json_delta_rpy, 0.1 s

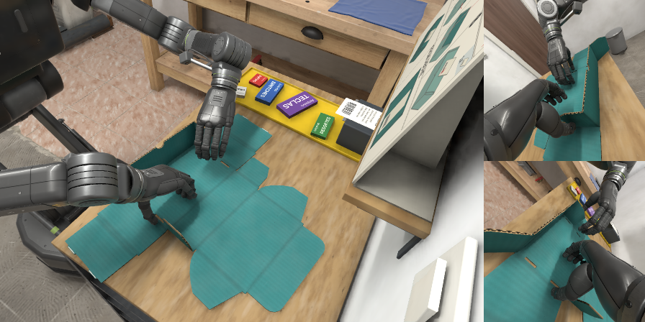R 601 -72 17, 18 1 -98, 4 100 1, 70, tips 14 4 124, 21 89 125, 4 88 125, -12 89 122, -27 89 109. L 591 91 46, 8 -24 -97, -30 92 -26, 53, tips 14 -12 124, 21 -80 125, 4 -81 125, -12 -81 122, -27 -83 109. Base. Camera 889 -317 611, -28 57 -77, 86 51 7

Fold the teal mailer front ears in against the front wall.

{"right": {"grip": 0.73, "thumb": {"thumb_x": 0.2, "thumb_y": 1.3, "thumb_z": 0.0}, "index": {"index_x": -0.9, "index_y": -0.9, "index_z": 0.3}}, "left": {"position": {"x": -9.9, "y": -10.0, "z": 4.8}, "rotation": {"roll": 0.0, "pitch": 0.0, "yaw": -0.9}, "grip": 0.52}}
